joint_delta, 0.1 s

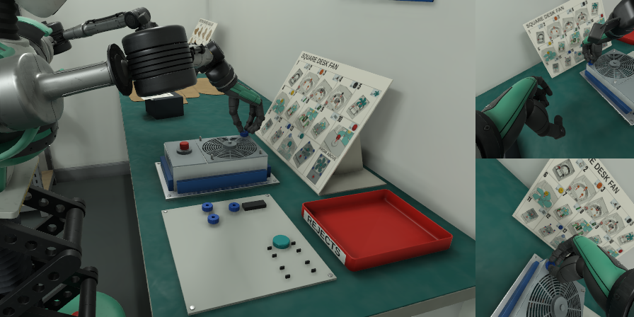R joints 118 18 -104 90 68 -67 74, 601 36 93, 0 1 -100, 100 10 1, 5, tips 15 39 123, 21 58 125, 4 59 124, -13 59 122, -28 61 109. L joints 110 89 -81 129 91 -63 42, 464 244 170, -3 -30 -95, -100 10 0, 31, tips 16 -15 107, 16 -78 107, 6 -43 74, -10 -40 66, -22 -39 59. Torso joints 164. Base. Camera 288 -856 433, 29 86 -42, 95 -31 2

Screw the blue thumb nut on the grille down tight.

R502438480455507411654495t503526487i499486494m501493498r500496500l500496500 L499498499496501500498499t499500500i500500500m500500500r500500500l500500500 B500500500
